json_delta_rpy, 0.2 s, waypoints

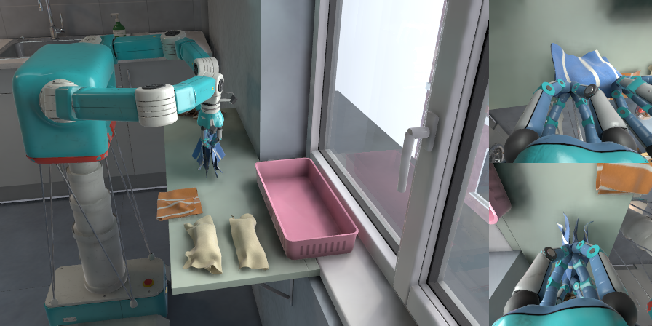R 455 -174 144, -1 14 -99, -71 70 11, 0, tips 0 -7 124, 11 0 124, 0 6 125, -4 0 122. L 455 -86 148, -1 -15 -99, 70 -70 10, 3, tips 0 6 124, 7 0 122, 0 -10 123, -9 0 124. Base. Camera 376 -1494 768, 12 88 -47, 99 -15 -1

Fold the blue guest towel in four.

{"right": {"position": {"x": 2.1, "y": -3.9, "z": -0.5}, "rotation": {"roll": -0.1, "pitch": 0.0, "yaw": 1.5}, "thumb": {"thumb_x": 0.0, "thumb_y": 25.1, "thumb_z": -17.8}, "index": {"index_x": -33.6, "index_y": 0.0, "index_z": -26.3}, "middle": {"middle_x": 0.0, "middle_y": -33.1, "middle_z": -28.8}, "ring": {"ring_x": 29.8, "ring_y": 0.0, "ring_z": -24.6}}, "left": {"position": {"x": -0.3, "y": -1.6, "z": -0.3}, "rotation": {"roll": 0.0, "pitch": 0.1, "yaw": 1.8}, "grip": 0.00, "thumb": {"thumb_x": 0.0, "thumb_y": -26.0, "thumb_z": -18.8}, "index": {"index_x": -29.2, "index_y": 0.0, "index_z": -23.6}, "middle": {"middle_x": 0.0, "middle_y": 29.8, "middle_z": -23.6}, "ring": {"ring_x": 32.1, "ring_y": 0.0, "ring_z": -26.0}}, "base": {"forward": -0.2, "left": 0.0, "turn_left": 0.0}}
